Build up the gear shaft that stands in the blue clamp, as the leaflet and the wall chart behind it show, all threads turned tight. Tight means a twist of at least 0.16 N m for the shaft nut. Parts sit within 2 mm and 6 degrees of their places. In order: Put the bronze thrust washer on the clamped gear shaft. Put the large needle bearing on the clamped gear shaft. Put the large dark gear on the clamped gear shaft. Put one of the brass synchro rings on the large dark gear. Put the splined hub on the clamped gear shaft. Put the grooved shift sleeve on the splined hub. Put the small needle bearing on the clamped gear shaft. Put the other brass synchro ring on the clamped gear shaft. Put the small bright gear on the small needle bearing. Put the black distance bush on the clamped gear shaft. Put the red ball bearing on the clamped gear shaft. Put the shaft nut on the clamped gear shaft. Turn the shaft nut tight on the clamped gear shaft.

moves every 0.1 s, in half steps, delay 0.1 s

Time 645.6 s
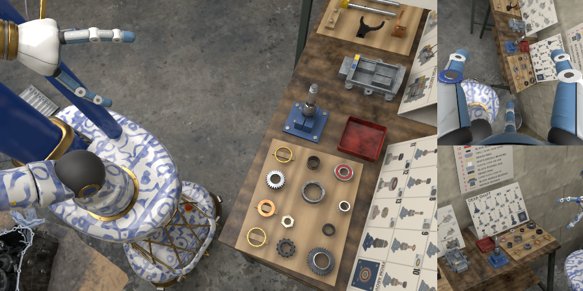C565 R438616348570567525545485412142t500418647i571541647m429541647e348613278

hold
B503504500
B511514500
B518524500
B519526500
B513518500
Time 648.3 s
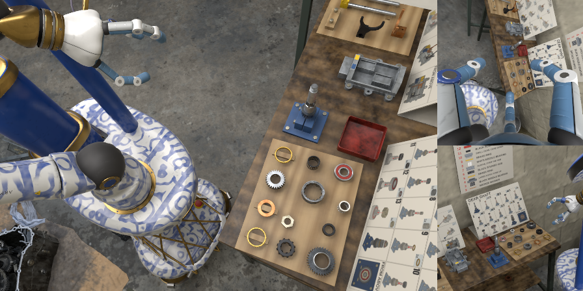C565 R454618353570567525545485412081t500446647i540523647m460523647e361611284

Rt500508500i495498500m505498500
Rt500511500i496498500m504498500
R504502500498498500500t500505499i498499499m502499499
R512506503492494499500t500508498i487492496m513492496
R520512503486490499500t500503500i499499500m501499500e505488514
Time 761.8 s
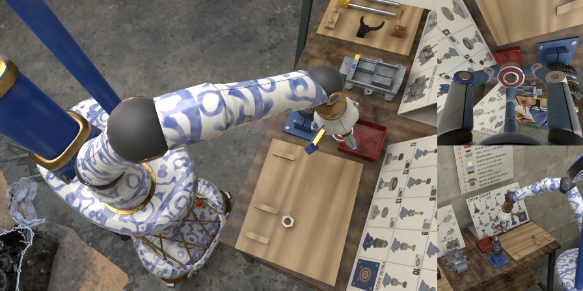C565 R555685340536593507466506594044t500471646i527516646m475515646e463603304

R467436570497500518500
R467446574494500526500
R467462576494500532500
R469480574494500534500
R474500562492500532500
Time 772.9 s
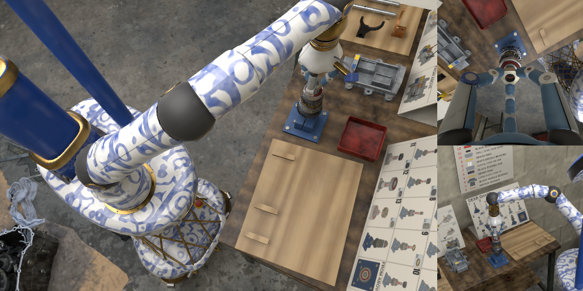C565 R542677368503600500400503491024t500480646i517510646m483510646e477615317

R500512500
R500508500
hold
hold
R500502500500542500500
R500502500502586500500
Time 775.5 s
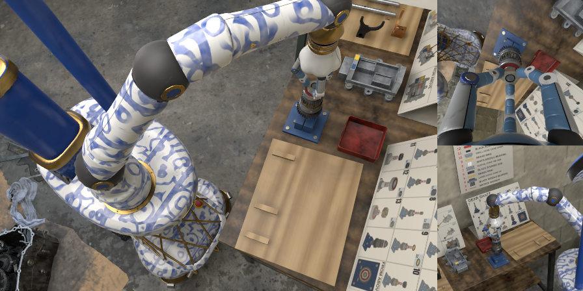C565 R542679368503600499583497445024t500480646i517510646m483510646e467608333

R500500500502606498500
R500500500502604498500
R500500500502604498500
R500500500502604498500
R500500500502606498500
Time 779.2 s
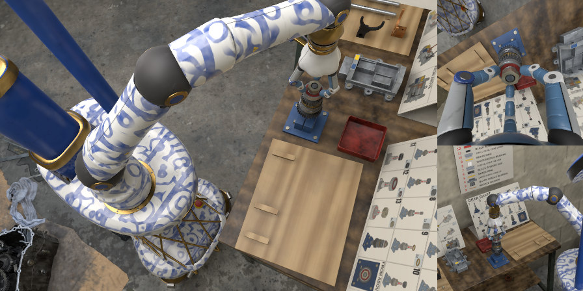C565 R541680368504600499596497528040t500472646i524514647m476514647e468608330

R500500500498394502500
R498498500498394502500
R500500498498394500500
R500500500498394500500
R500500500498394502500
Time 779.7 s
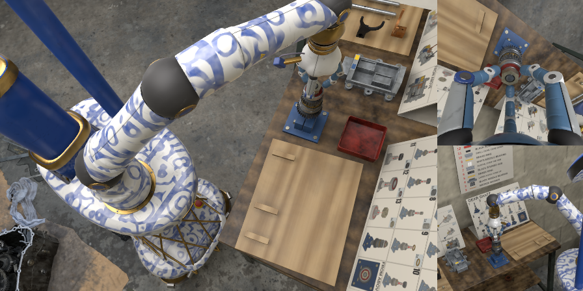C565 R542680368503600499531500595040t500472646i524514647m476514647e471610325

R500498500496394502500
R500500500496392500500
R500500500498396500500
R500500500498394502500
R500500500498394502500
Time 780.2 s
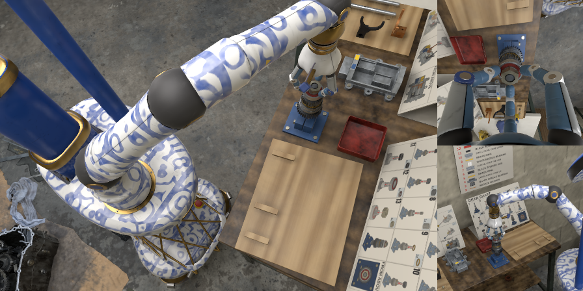C565 R542680368503600499438503578040t500472646i524514647m476514647e474612321

R500500500498394502500
R498498500498394500500
R500500500498394500500e513516481
R500500500498394500500
R500500498498400502500
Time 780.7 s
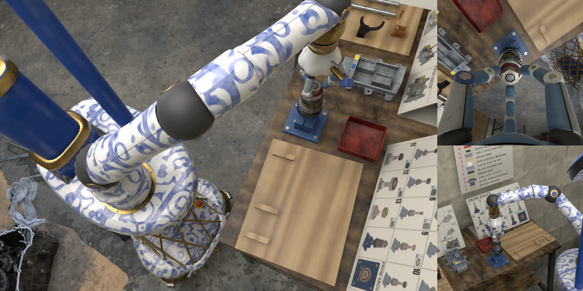C565 R541680368503600499400503491040t500472646i524514647m476514647e477615316

R500498500498438500500
hold
hold
R498500500500500500500t500502500i497498500m503499500
Rt500504500i495497500m505497500
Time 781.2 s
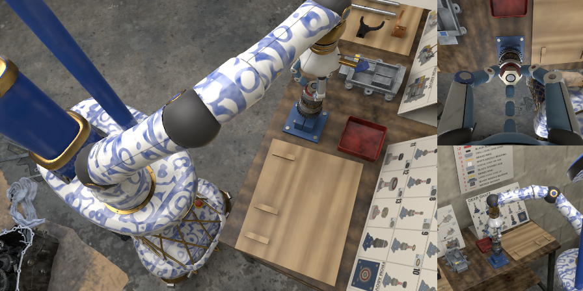C565 R542680368503600499416502446040t500472646i524514647m476514647e478617315

hold
Rt500504501i495497500m505497500
Rt500504501i495497500m505497500
Rt500505500i499500500m505497500
Rt500506499m501500499
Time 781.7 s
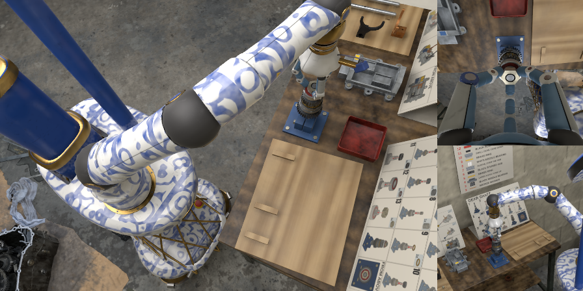C565 R541680368503600499416502446028t500478647i519511647m482510647e478617315

Rt500507497i491495496m508495496
Rt500516492i477487487m521488487
Rt500524487i468481478m530482479
Rt500523487m530483479
Rt500523487m530483479
Rt500524487i469482478
Rt500524486i468482477m531483478
Rm531482477
Rt500525486i467481476m532482477
Rt500525485i467481475m532482476
hold
R498496500
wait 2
R498496500502544500500
R498496500502588500500
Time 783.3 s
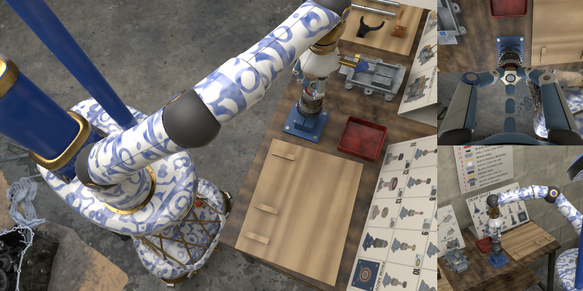C565 R542680368503600499414502449023t500481646i518510646m484510646e478617315

R498496498502606498500
R498496498502608498500
R498496500502608498500
R498496500502606498500
R498496500502606498500
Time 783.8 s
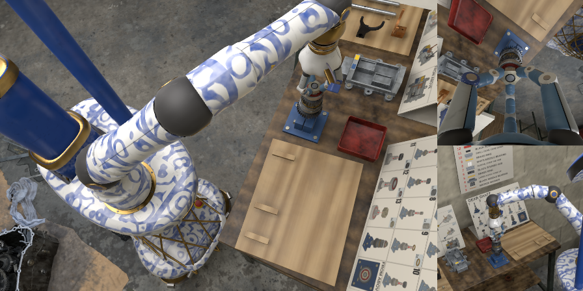C565 R542680368503600499409503542023t500480646i518510646m484509646e475614319

R498496500504606500500
R498496500504608498500
R498496500502606498500
R498496500502606498500e491494511
R498496500502604498500
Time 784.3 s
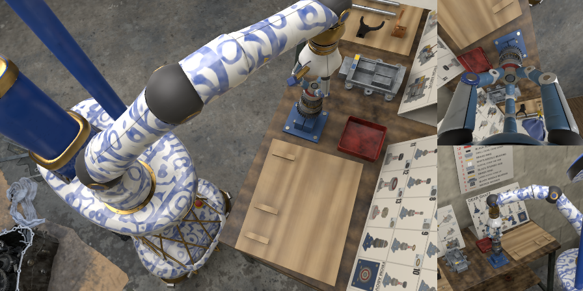C565 R542680368503600499485501599023t500480646i517510646m483509646e472611323

R498496500502606498500
R498496500502608498500
R498496500504606498500
R498496502504604498500
R498496502502604498500
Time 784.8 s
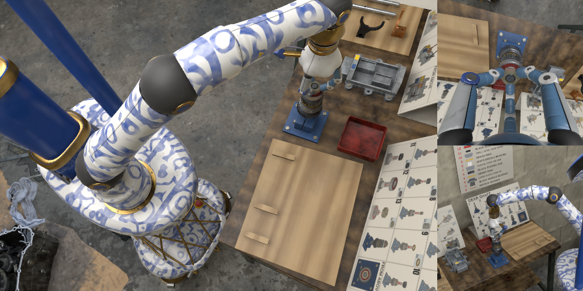C565 R542680368503600499574498567023t500481646i517510646m483510646e470610327

R498496502502608498500i467482476m533482475
R498496502502606498500
R498496502502604498500
R500496500502606498500
R500496500502606498500
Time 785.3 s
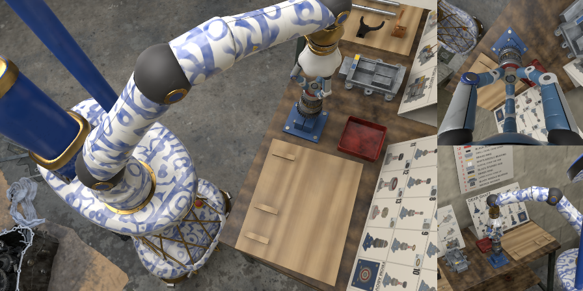C565 R541680368503600499597497474023t500481646i517511646m483510646e468608331

R500496500502606498500
R500496500502606498500
R500496500502606498500
R500496500502606498500
R500498500502604498500
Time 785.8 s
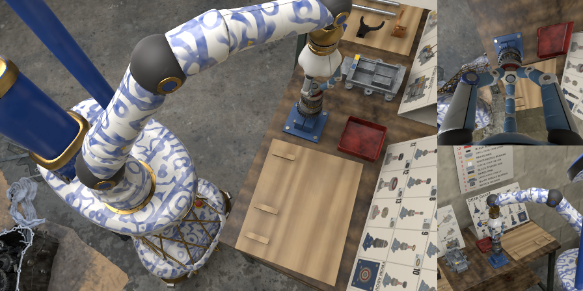C565 R541680368503600499532499405023t500481646i517510646m483510646e466608336

R500498500502606498500
R500496500502606498500
R500496500502606498500
R498498500502606498500
R498498498502600498500t500519490i473485483m526485482
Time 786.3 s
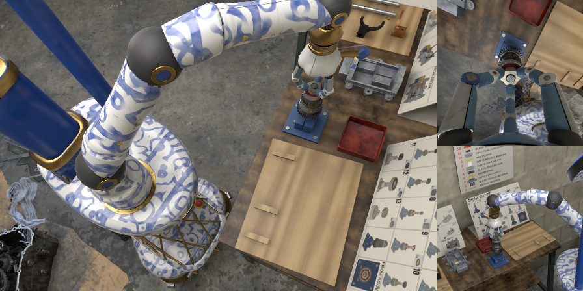C565 R542680368503600500439502421023t500481646i518510646m484510646e464608340

R500496498500562500500t500507497i490495496m510495496
R500496498500522500500t500499500i500501500m500501500
R500498500500504500500i501501500m499501500
Rt500499500i501501500m499501500
Rt500499499i501501499m499501499
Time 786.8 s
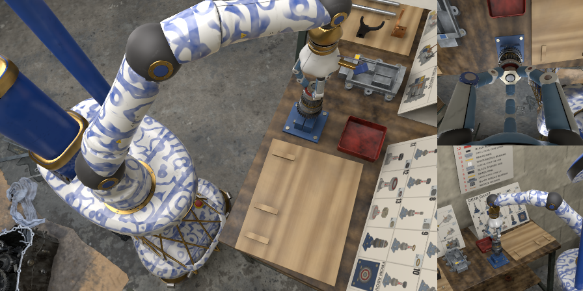C565 R542680368503600499414502450028t500478646i520511647m482511647e463608342

Rt500495499i504503499m495503499
Rt500493500i504503500m494503500
Rt500495501m495502500
Rt500498501i502501500
hold
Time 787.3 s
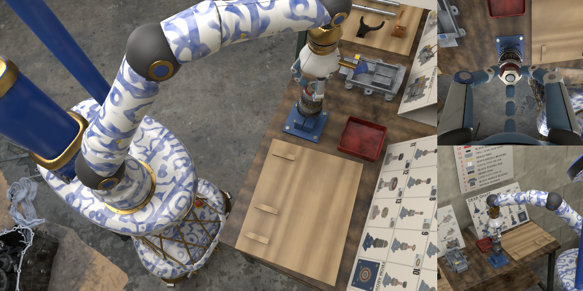C565 R541680368503600499414502449040t500472646i524514647m476514646e463608342

hold
hold
hold
R500500498
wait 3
R500500500498456500500
R500500500498412500500
R500498500498396502500
R498498500498394502500
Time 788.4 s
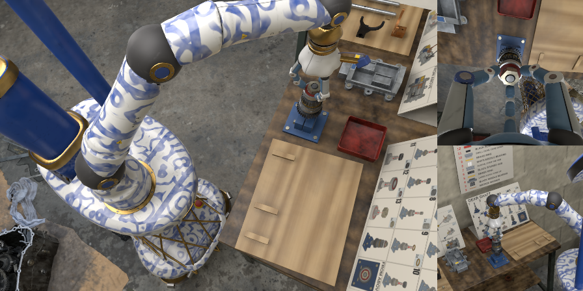C565 R542680368503600499434501425040t500472646i524514646m476514646e464608341

R500500500498394502500
R500500500498394500500
R500500500498396500500
R498498500498396502500
R500498498498396502500
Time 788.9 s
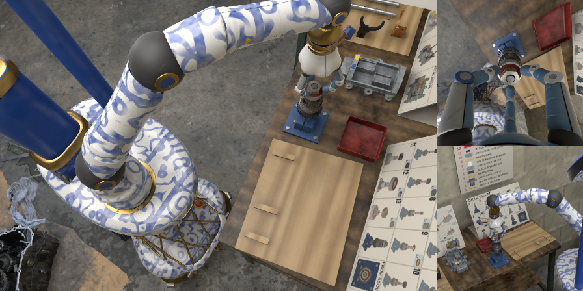C565 R542680368504600499526498403040t500472646i524514646m476514646e465608337

R500500500498394502500
R500500500498394502500
R500500500498394502500
R500500498498394502500
R500500500498394502500e512504477
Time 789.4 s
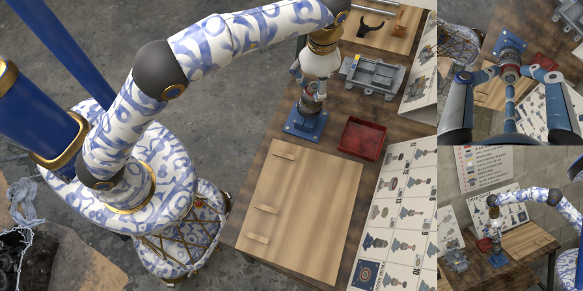C565 R542680368503600499595497468040t500472646i524514646m476514646e467608332

R500500500498396502500
R500500500498396500500
R500498502498394500500
R500498500498394502500
R500500498498396502500
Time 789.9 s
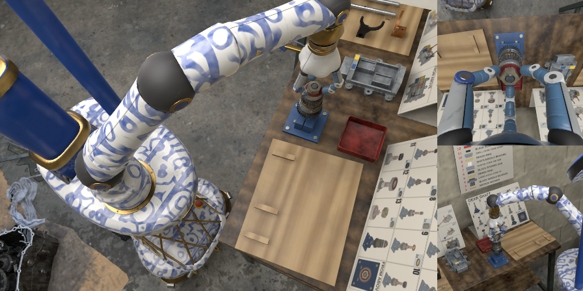C565 R542680368504600499579498562040t500472646i524514646m476514646e470609327

R498500500498394502500
R498500500496394502500
R500500500498394500500
R500498500498396500500
R500498500498396502500
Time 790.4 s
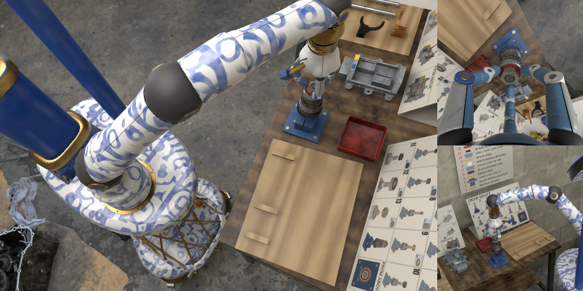C565 R542680368503600499492501600040t500472646i524514646m476514646e472611323

R500500500496394502500
R500500500496394500500
R498500500498394500500
R500500500498394502500
R500500500498394502500
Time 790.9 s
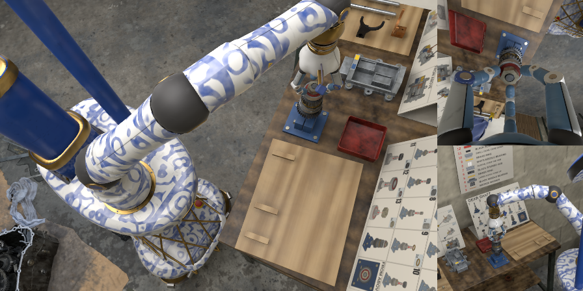C565 R541680368504600499413504549040t500472646i524514646m476514646e475613319

R500500500498396502500
R500498500498396500500e513516481
R500500498498402500500
R500500498498440500500
R500500500498478500500
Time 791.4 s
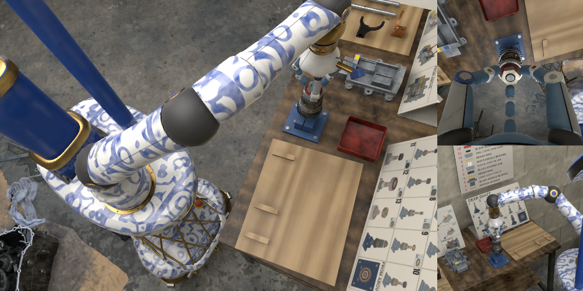C565 R542680368503600499410503456040t500472646i524514646m476514646e478617315

R500500502500496500500
Rt500503500i498499500m502499500
Rt500505500i496498500m504498500
hold
Rt500505500i496498500m504498500
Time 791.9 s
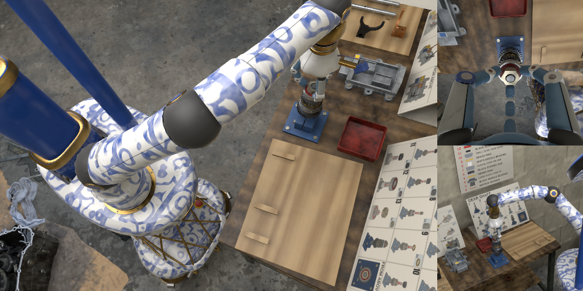C565 R542680368503600499415502447037t500474646i523514646m477513646e478618315

Rt500505500i496498500m504498500
Rt500505500i496497500m504498500
Rt500499500i496497500m504498500
Rt500505498i494496498m505497498
Rt500516493i482489490m518489490
Rt500526486i471483479m528483480
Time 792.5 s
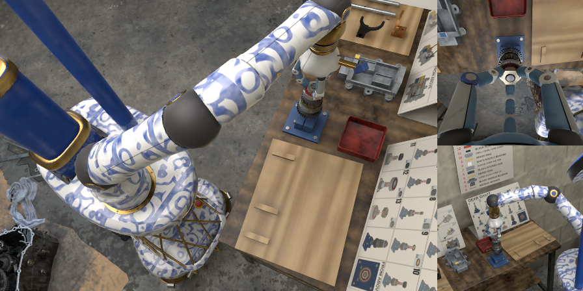C565 R542680368503600499415502448026t500479647i519511647m482511647e478617315

Rt500527484i468482476m531482477
R498498500
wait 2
R498498500502544500500
R498498500502588500500
R498498500502606500500
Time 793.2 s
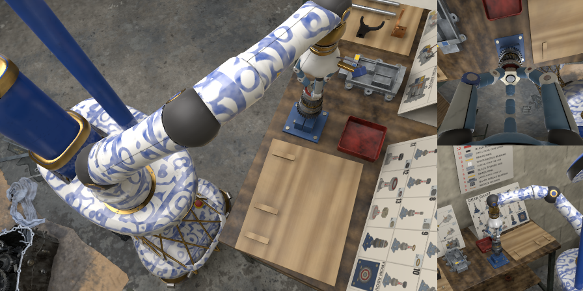C565 R542680368503600499406503467023t500481646i517510646m483510646e478617315

R498498500502606498500
R498498500502608498500
R498498500502608498500
R498498500502606498500
R498498500504606498500
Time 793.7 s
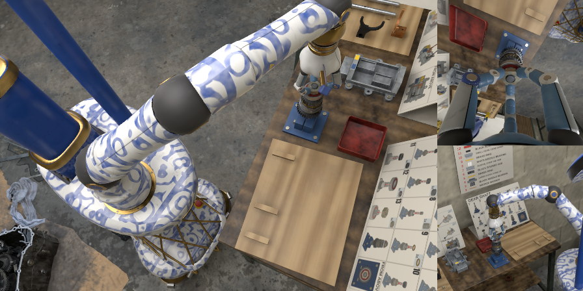C565 R542680368503600499420503561023t500481646i517510646m483510646e475613319

R498498502504604498500
R498498502504606500500
R498498502502606500500
R498498502502606498500
R500498502502606498500
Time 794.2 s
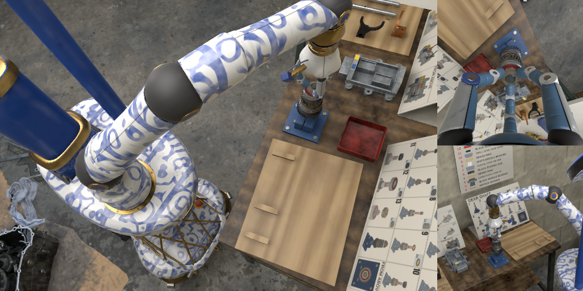C565 R542680367503600499507501600023t500481646i517511646m483510646e472611324

R500498502504606498500e493496510
R500498502502606498500
R500498500502606498500
R500498502502604498500
R500498500504606498500i470481478m531482477
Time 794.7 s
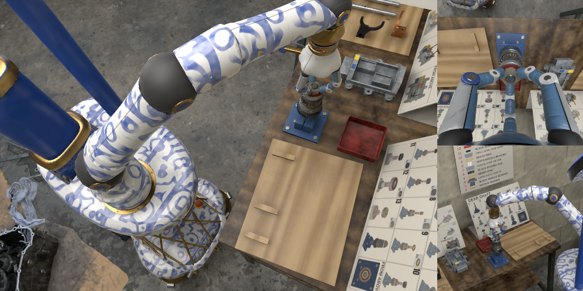C565 R541680368502600499587498550023t500481646i517511646m483510646e470610328

R500498500502606498500
R500498500502604498500
R500498500502606496500
R500498500502608496500
R500498500502606498500
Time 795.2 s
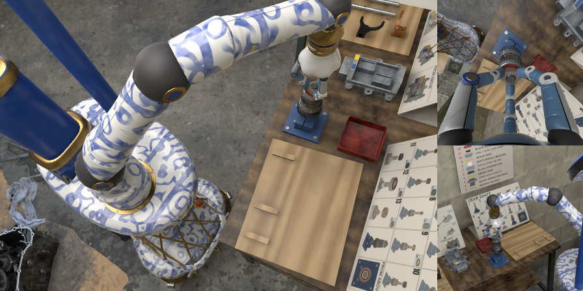C565 R541680368503600499589497455023t500482646i517510646m483510646e467608332

R500498500502604498500
R500498500502606498500
R500498500502606498500
R500498498502606500500
R500498498502608500500
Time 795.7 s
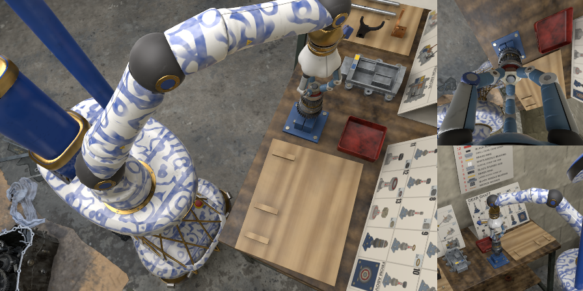C565 R541680368503600500513499401023t500481646i518510646m483511646e465608336

R500498498500606498500
R500498498500604498500
R500498498502606498500
R498498498502600498500t500519490i475486484m524485484
R498498498500562500500t500507497i491495496m509494496
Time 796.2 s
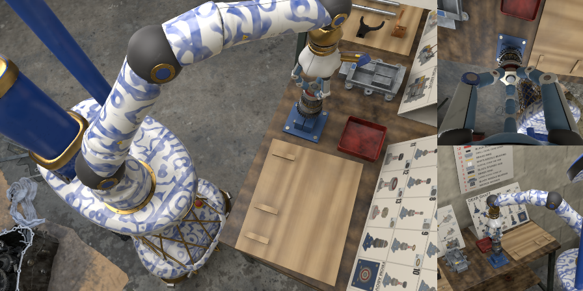C565 R542681368503600500425502434023t500481646i518510646m483510646e464608341

R498498500500522500500t500499500i501500500m500501500
Ri501501500m499501500
Rt500499500i501501500m499501500
Rt500499500i501501500m498501500
Rt500496500i504503500m496503500
Rt500494500i504503500m495503500
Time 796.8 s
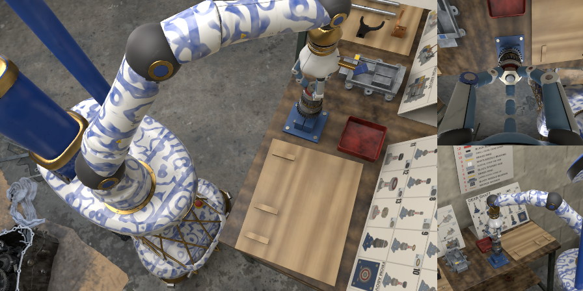C565 R542680368503600499414502449030t500477646i520511646m481512646e463608342

Rm496502500
hold
hold
hold
R500500500498456500500
R500500500498412502500
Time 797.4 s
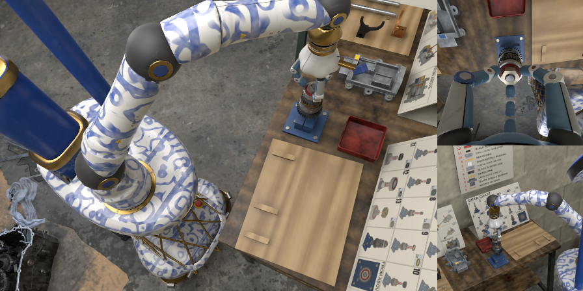C565 R541680368503600499416502446040t500472646i524514647m476514646e463608342

R500498498498396502500
R500498498498394502500
R500500500498394500500
R500500500498396500500
R500500500498396502500
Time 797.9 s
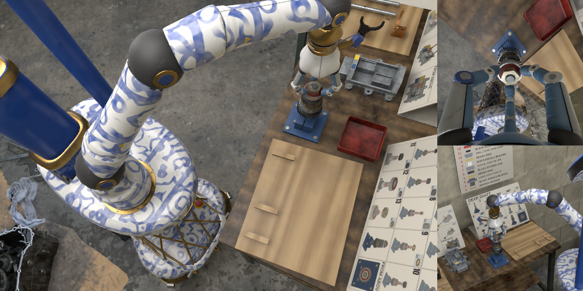C565 R542680368503600499497499400040t500472646i524514647m476514646e465608338

R500500500498396502500
R500500500498394502500
R498498500498394502500
R500498500498394502500
R500500500498396502500
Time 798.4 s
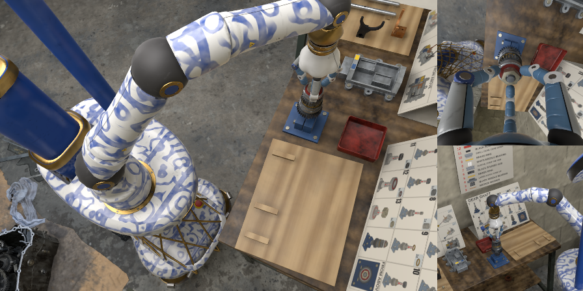C565 R541680368503600499582497442040t500472646i524514647m476514646e466608334

R500500498498396502500
R500500500498396502500
R500500500498394502500
R500500500498394500500e512504477
R500500500498394500500
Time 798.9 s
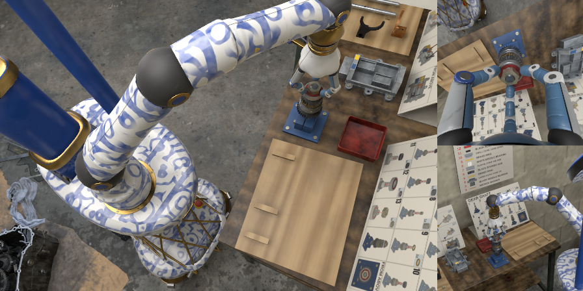C565 R542680368503600499593498535040t500472646i524514647m476514646e469609330

R500498498498394502500
R500498500498396502500
R500500500498396502500
R498500500498396502500
R500500500498394500500
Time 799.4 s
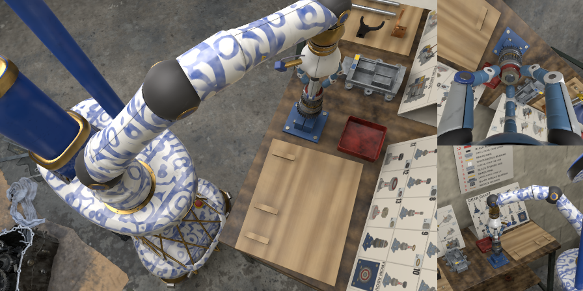C565 R542680368503600499522500597040t500472646i524514647m476514646e471610325

R500500500498394500500
R500500500496394502500
R500500500496396502500
R500498500498394500500
R498500500498394500500
